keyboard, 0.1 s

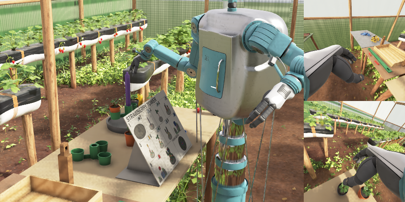R -115 554 2313, -39 92 -5, -21 -4 98, 71, tips 15 3 124, 21 90 125, 4 90 125. L 299 409 1130, -61 76 21, 33 0 95, 53, tips 15 -13 124, 21 -81 125, 4 -81 125. Base. Camera 1520, 0 30 95, 100 0 0

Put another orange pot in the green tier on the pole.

R> d17 f5 w15 e2 j1
